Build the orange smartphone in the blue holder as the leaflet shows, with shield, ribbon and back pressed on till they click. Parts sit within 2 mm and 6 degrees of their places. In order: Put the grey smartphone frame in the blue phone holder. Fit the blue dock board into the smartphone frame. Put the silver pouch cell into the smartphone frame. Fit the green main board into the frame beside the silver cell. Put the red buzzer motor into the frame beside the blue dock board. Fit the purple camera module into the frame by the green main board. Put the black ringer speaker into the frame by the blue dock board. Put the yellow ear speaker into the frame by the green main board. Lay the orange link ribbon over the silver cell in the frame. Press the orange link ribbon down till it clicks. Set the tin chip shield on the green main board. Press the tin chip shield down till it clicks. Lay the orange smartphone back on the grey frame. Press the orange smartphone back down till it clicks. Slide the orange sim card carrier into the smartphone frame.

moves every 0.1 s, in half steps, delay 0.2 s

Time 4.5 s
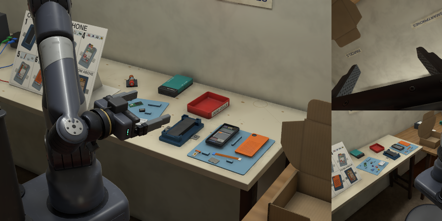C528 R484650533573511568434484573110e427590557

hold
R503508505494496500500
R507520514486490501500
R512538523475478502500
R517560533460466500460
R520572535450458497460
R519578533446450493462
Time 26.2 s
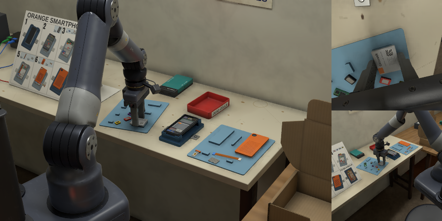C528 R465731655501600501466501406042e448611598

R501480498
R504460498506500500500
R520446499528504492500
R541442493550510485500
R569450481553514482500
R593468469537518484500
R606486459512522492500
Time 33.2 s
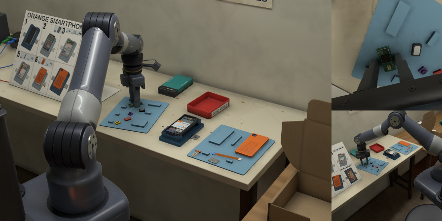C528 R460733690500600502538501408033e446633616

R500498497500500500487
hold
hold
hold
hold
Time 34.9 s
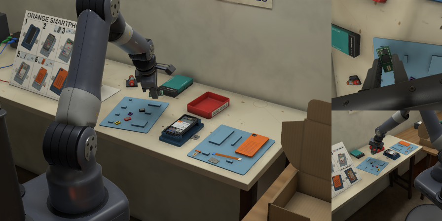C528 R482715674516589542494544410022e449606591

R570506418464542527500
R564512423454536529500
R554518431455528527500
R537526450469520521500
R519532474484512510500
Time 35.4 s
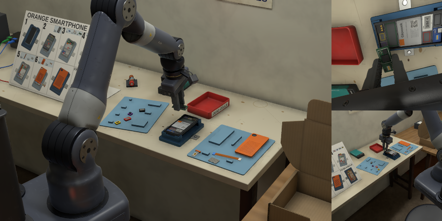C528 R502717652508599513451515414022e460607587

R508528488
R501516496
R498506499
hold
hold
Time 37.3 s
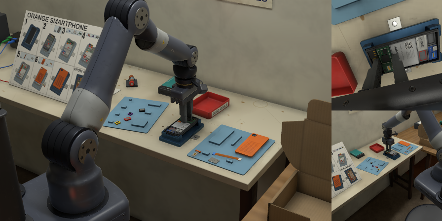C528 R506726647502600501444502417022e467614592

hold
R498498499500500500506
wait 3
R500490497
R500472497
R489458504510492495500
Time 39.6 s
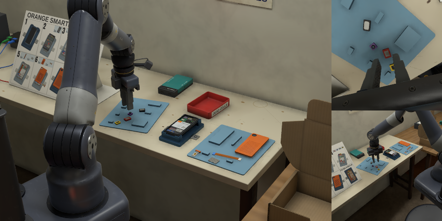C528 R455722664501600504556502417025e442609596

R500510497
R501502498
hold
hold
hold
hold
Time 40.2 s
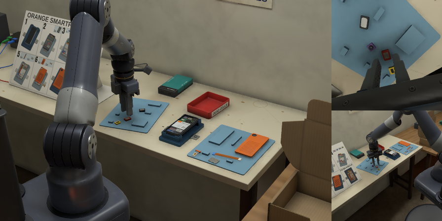C528 R455726664501600501558500419025e442612600

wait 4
R501508498
R501518498
R500522497
R500520497
R500514497
R501508498
R501504498
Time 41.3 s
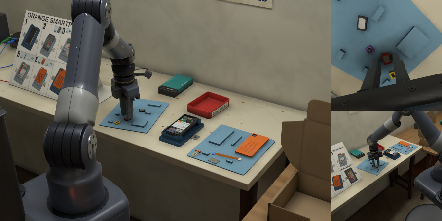C528 R455731664501600501558500419025e443614602

R500502497
R500500497
hold
R501498498502502501488
hold
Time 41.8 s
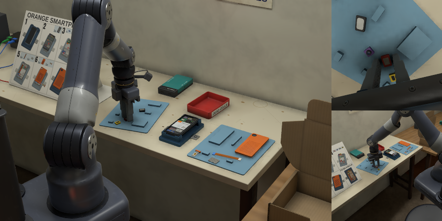C528 R454733664501600501558500419025e443615603

hold
hold
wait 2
R500482497
R503464497504502498500
R512444495520514496500
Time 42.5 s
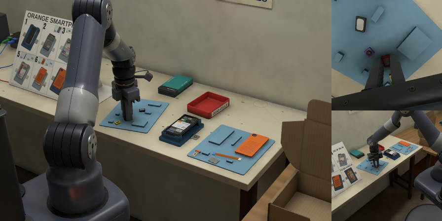C528 R455733664500600501558501418015e443615603

R525434490535530496500
R540442481548540496500
R556460472551548496500
R568476458537556503500
R576488449521562510500
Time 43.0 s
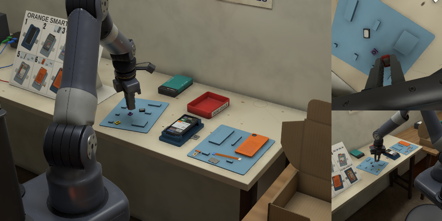C528 R460719662505597525541520411015e443603588

R578496443510564513500
R576500442503564518500
R572502441486560522500
R562506440467552527500
R553510445458542527500
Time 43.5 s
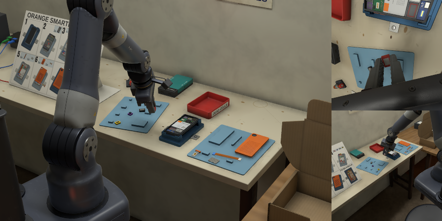C528 R480716649516592537485539409015e448598576

R546514453461534524500
R532522466474522518500
R516528482488512508500
R505522491496506502500
R503514497
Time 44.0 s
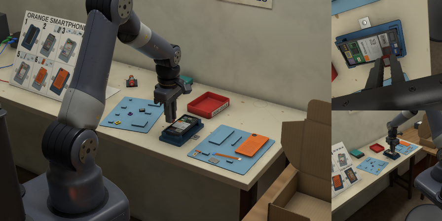C528 R494720635502600503446504416015e459603581

hold
R498502499
hold
hold
hold
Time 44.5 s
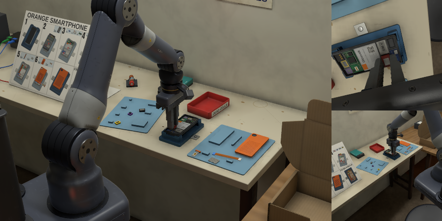C528 R495724635501600501444502417015e461605583

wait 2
R500502500
R500504500
R501504498
R501504498
R498504499
R498502499
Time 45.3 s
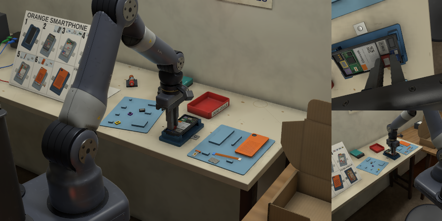C528 R495725635501600501444502417015e461606584

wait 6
R498500499
hold
hold
R498498499
hold
hold
hold
R501498498500500500506
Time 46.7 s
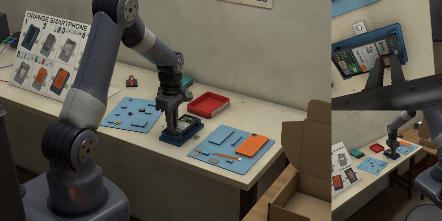C528 R494726635501600501444502417015e461606585

hold
hold
hold
R498490499
R498472499
R490458512512494492500
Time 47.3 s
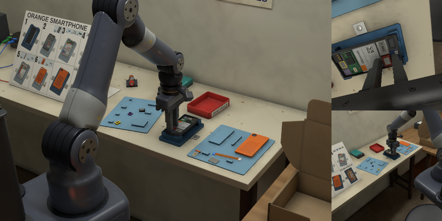C528 R494725635501600501444501417021e461606585

R473454537530488481500
R455460559542484476493
R440474573548478475500
R431488580538472480500
R420494584518468489500
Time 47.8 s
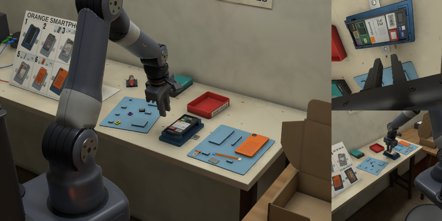C528 R487715645513596525454529416014e452599578

R414500582496468499500
R415506575475470508500
R425514560458474512500
R437524546449478514500
R455532527457484510500
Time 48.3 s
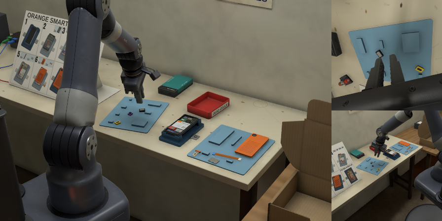C528 R465715667508596529481530406014e444602586

R475538513474492506500
R490532502489496504500
R498520499
R500510497500500500500
hold
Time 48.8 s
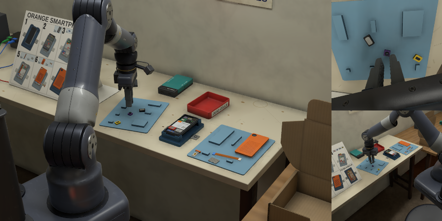C528 R456724673500600501490501401014e443616603

hold
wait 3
R501510498501498498500
R503520497501496498500
R500526497
R500522497
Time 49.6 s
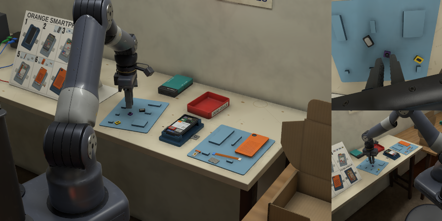C528 R456726673501600502490502401014e443617604

R501516498
R501510498
R500504497
R500502497
hold
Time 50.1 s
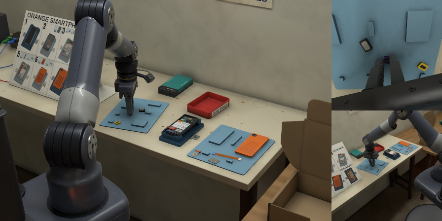C528 R457732673501600502491502400014e444619607

hold
R501498498500500500494
hold
hold
hold
hold
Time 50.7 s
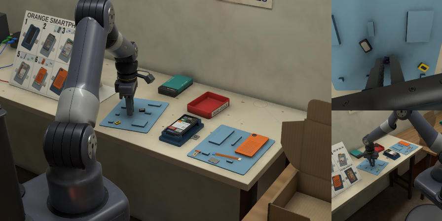C528 R457732673501600502491502400014e444619607

hold
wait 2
R500480497
R503458497504500498500
R515438497524500494500
R538428496545500491500
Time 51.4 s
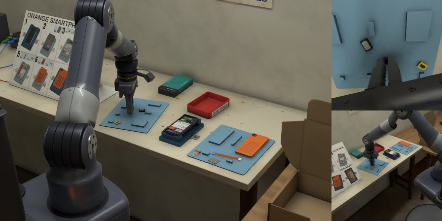C528 R457729673501600502491502400008e444619606

R566438485554498486500
R589458476551500481500
R608478466530502481500
R615494459503502487500
R611502453481500497500
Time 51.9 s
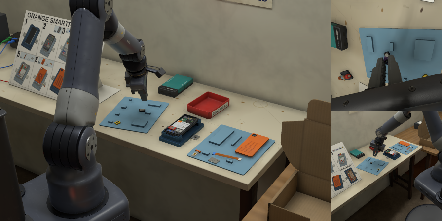C528 R473715669513591540494541409008e446604588

R604504450464500508500
R586508452453500518500
R571514458449500522500
R545524470464500517500
R526532482482500508500
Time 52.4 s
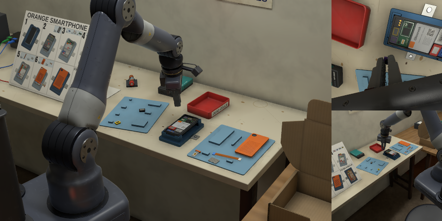C528 R501716657508599514493515401008e459607588

R511526491
R501514498
R498506499500500500500
hold
hold
